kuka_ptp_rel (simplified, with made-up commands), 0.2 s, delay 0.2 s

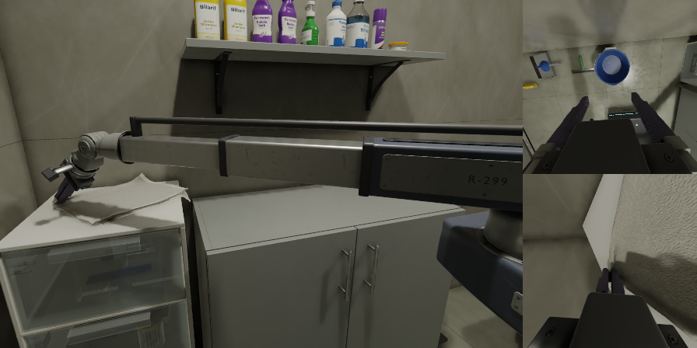R joints 38 235 235 -2 -42 96, 868 -825 910, 57 -48 -67, -47 48 -74, 4. L joints 0 162 180 0 -90 0, 793 169 832, 0 0 -100, 0 -100 0, 80. Torso joints 581. Camera 561 53 1182, -30 -92 -27, -95 31 0

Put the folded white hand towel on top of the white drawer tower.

R: PTP_REL {A1 -1.94, A2 -12.6, A3 -12.6, A4 -2.86, A5 -0.22, A6 -4.66}
R: GRIP(0.9)
